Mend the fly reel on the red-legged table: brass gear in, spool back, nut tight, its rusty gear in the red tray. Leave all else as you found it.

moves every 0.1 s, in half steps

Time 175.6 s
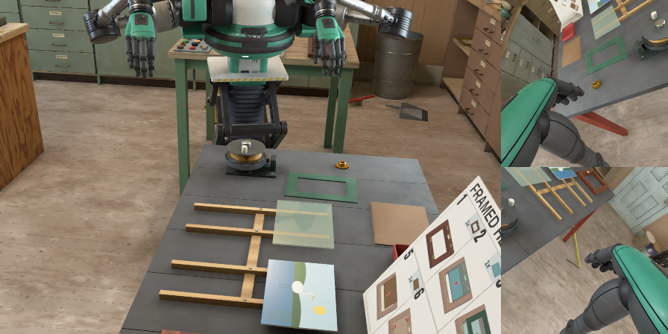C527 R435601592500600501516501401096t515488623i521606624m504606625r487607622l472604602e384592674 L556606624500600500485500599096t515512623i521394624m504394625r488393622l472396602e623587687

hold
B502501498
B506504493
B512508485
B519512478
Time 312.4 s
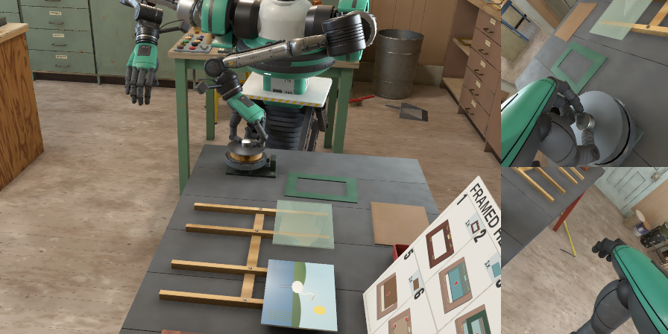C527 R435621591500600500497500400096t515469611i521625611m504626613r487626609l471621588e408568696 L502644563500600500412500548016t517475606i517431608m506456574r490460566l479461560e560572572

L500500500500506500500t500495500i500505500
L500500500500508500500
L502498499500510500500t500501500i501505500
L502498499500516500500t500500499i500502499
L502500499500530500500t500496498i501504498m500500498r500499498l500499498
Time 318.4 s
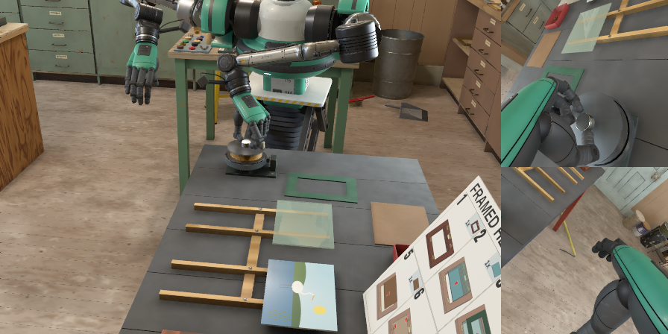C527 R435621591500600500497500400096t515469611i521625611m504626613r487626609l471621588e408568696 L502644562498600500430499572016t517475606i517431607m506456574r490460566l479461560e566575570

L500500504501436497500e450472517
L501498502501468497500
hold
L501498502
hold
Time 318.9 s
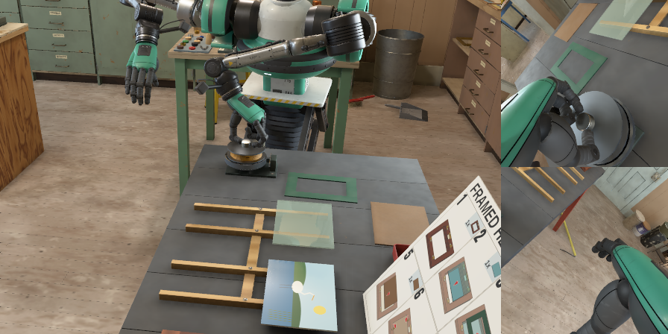C527 R435621591500600500497500400096t515469611i521625611m504626613r487626609l471621588e408568696 L502644563500600500412500548016t517475606i517431607m506456574r490460566l479461560e560571572

L500500500500500500500
Lt500498500i500501500
L500500500500502500500t500495500i500505500
L500500500500506500500
L500498500500508500500t500501500i501505500
L503498501500508500500i500502500
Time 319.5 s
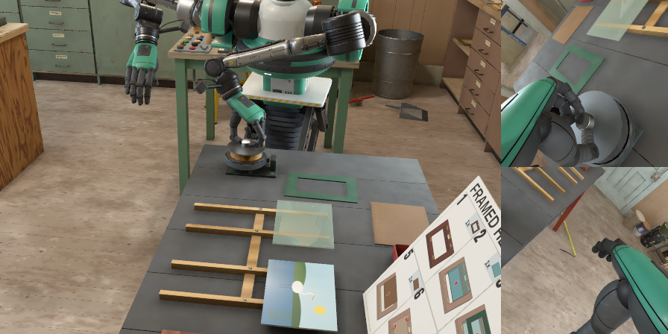C527 R435621591500600500497500400096t515469611i521625611m504626613r487626609l471621588e408568696 L502644563500600500414500552013t517473607i518435608m507456574r490460566l479461560e560571572

L503500501501516502500t500498499i500502499r500500499l500500499
L502500499501526502500t501493498i501505498m500500497r500500497l500500497
L501500497500556500500t500492497i501506497e528476497
L503500496500590500500t500496498i501503498m500500497r500500497l501500497
L504500495500610500500i501503498m500500497r500500497l501499498e573466493
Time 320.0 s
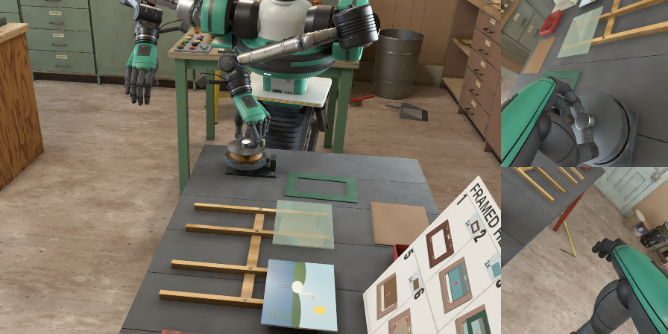C527 R435621591501600500497500400096t515469611i521625611m504626613r487626609l471621588e408568696 L502644562500600500452500588011t518472606i518436607m507456570r490460562l479461556e567567571

L503500494501616502500t500495498i501504498m500500497l501499498
L502500495501616502500i501505498m500500497r500500497l500500498e601472499
L502500495501616502500t500494497i501506497m500500497l500500498
L499500494501616502500i501507497m500500497r500499497l500500498e602494509
L499502494501614502500t499494497m500500497l500499498
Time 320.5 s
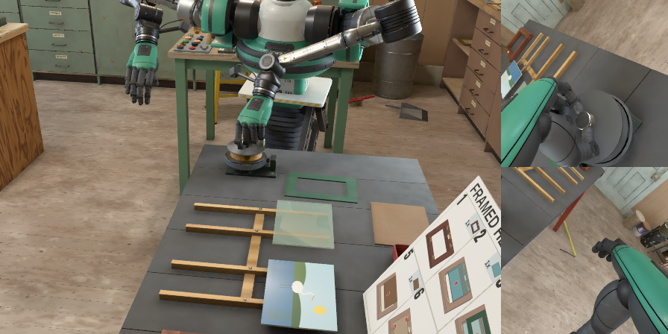C527 R435621591500600500497500400096t515469611i521625611m504626613r487626609l471621588e408568696 L502644561501600501555499584010t519471606i518436607m507456565r490459558l479460553e591561572

L500500496501600502500m500500497r500499498l500499498e562496515
L500502496501580502500m500499498r500499498e533478514
L501502497503568501500
L501502497503562501500
L498502496501560502500r499498499l500499499e513524495
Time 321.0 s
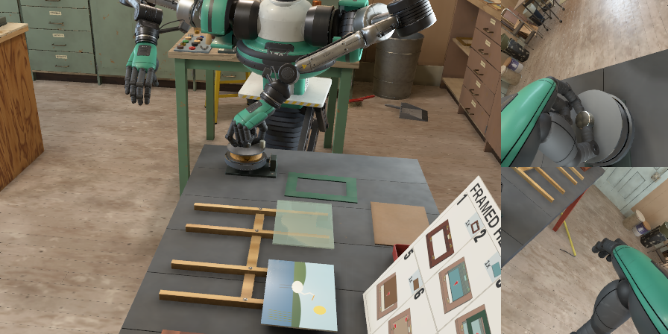C527 R435621591500600500497500400096t515469611i521625611m504626613r487626609l471621588e408568696 L502644561501600500596499528011t519470606i518436607m507455563r490458556l478459551e600558575

L496500497501558502500e525566487
L496500497501558502500e526592484
L496500497503564501500e513600486
L496500497503578501500e488606486
L496500497503594501500
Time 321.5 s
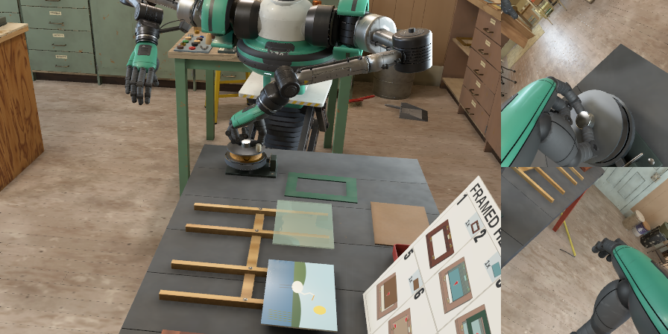C527 R435621591500600500497500400096t515469611i521625611m504626613r487626609l471621588e408568696 L501644561501600499594499465010t519470606i518436607m507455563r490457555l478458551e603579571

L497500499503606501500
L496500500502614499500
L496500502502616499500e391516490
L496500502502614499500
L499500503504598498500e400492503
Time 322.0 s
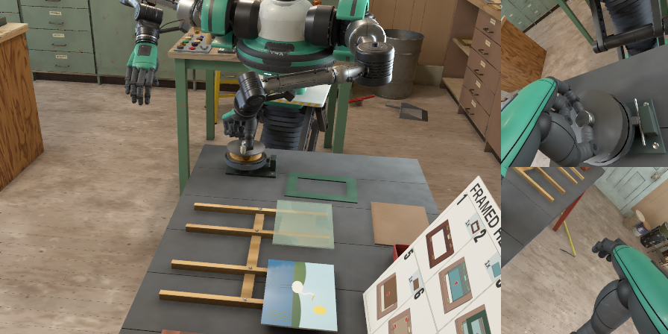C527 R435621591500600500497500400096t515469611i521625611m504626613r487626609l471621588e408568696 L500644562500600499519499402010t519470606i518435607m507455563r490457555l478458551e580588568

L499500503504576498500
L500500500501544497500
hold
Lt498496498i501509496
hold
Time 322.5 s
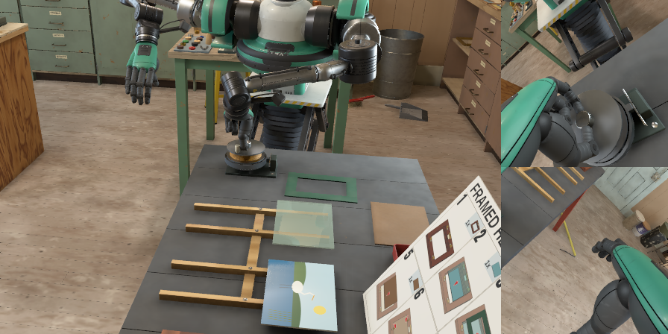C527 R435621591500600500497500400096t515469611i521625611m504626613r487626609l471621588e408568696 L501644562500600500492500400010t518470605i518435607m507455563r490457555l478458551e569587569

Lt498497499i501507497
L499500498500494500500t500499500i501503499
L499500498500488500500t501500500i500499500
L499500498502478499500t501501500i500499500e517496498
L499500498502464499500t500502500i500498500
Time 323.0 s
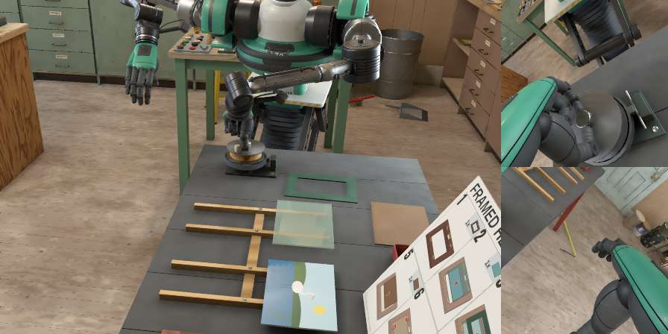C527 R435621591500600500497500400096t515469611i521625611m504626613r487626609l471621588e408568696 L500645562500600500504500400012t519471606i518433608m507455563r490457555l478458551e571587569

L501500497500434500500t500503500i500498500
L501500497500404500500e593496496
L504498498500388500500t499502500m500501503r500501502l500501501
L506498499500384500500m500501506r501504504l501503503
L504498500501388502500m500500506r500501505l500501504e594472516
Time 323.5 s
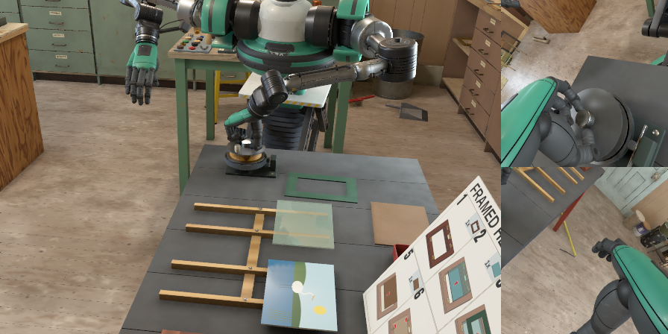C527 R435621591500600500497500400096t515469611i521625611m504626613r487626609l471621588e408568696 L501645560502600500581498442016t518474606i518431608m507456567r490459558l478460553e594585569

L503498501499394503500m500500506r500501503l501501506e570448517
L503498501499408503500m500500505r500500502l501501505
L503498501501424502500r500499504l501501504e527442513
L503498501500432500500m500500502r500500504
L501500502500436500500e496438509
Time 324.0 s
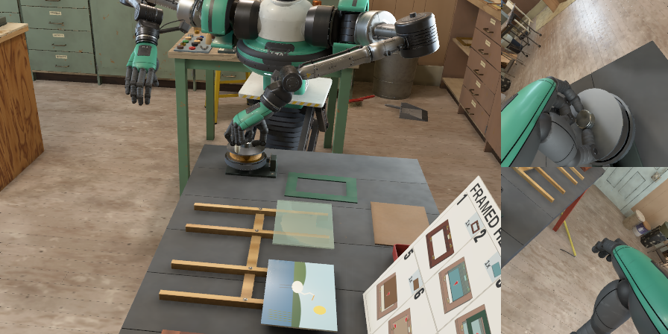C527 R435621591500600500497500400096t515469611i521625611m504626613r487626609l471621588e408568696 L502645560501600500599499514016t518474606i518431608m507456573r490459564l479461559e605570573

L501500502500436500500r500500502l500500501
L503498501500434500500m500500501r500500502
L503498501500432500500
L501500502499422498500e470502491
L500498500499402498500
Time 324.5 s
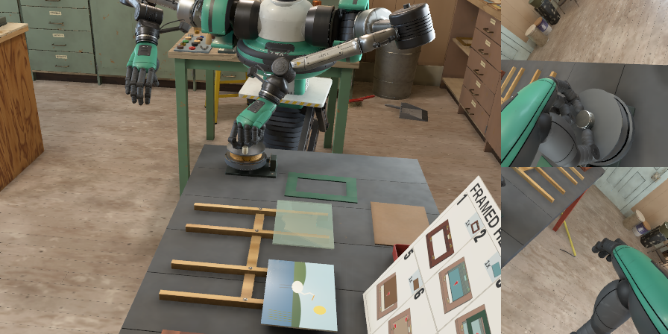C527 R436621591500600500497500400096t515469611i521625611m504626613r487626609l471621588e408568696 L503645561501600501570499572016t518474606i518431608m507456574r490459566l479461560e601565572

L498498501497388499500e421502483
L499498503497384499500
L500498504499384498500e396508492
L500500504499384498500t500500501
L499500503499396498500e409520503
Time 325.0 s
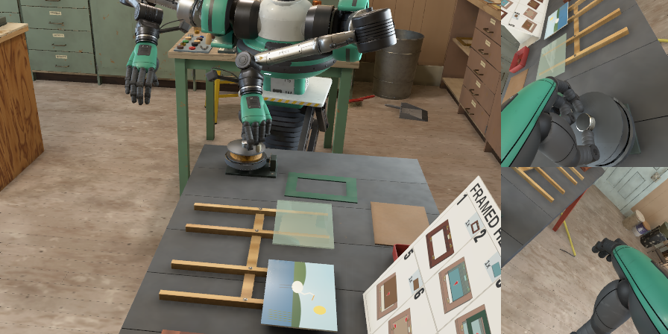C527 R435621591500600500497500400096t515469611i521625611m504626613r487626609l471621588e408568696 L502644562498600500472500596016t517475607i518431608m507456574r490459566l479461560e577568570

L500500504501414497500
L499500503501442497500
L499500503501474497500
hold
hold
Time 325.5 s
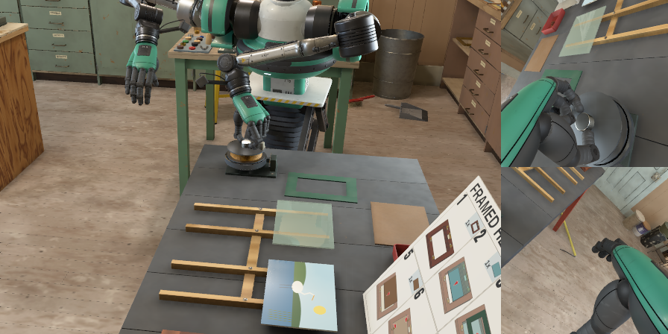C527 R435621591500600500497500400096t515469611i521625611m504626613r487626609l471621588e408568696 L502644562500600500441500581016t517475607i518431608m507456574r490459566l479461560e567571570

hold
hold
L502500499500502500500t500497499i500503500
L502500499500506500500t500495499i500505500
L502500499500508500500t500497500i500505500
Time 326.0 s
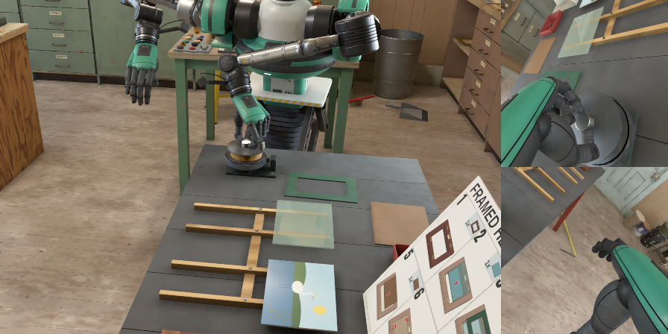C527 R435621591500600500497500400096t515469611i521625611m504626613r487626609l471621588e408568696 L502644562500600500444500583013t517473607i518435608m507456574r490459566l479461560e568571570

L502500499500508500500t500501500i501505500
L502500499500512500500i500501500
L502500499500522500500t500490496i501508496m500500498r500500498l500500499
L500500500501548502500t502480491i503516490m500500497r500500497l501500497e535482497
L501500497501574502500t503474487i505521486m500500497
